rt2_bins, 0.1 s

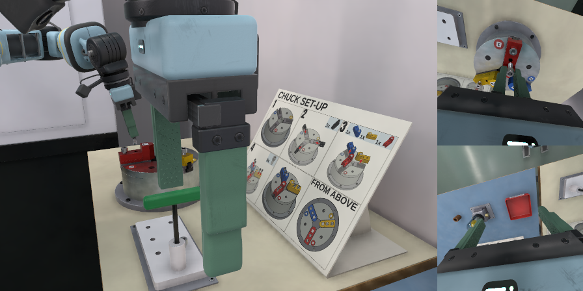R 312 -388 300, 0 0 -100, 0 100 0, 110. L 352 282 178, 19 0 -98, -1 100 0, 15. Base. Camera 255 -598 413, 34 89 -31, 93 -36 -2

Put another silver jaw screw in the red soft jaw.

0 128 128 128 128 128 128 0 128 128 124 128 128 128 254 128 128 128
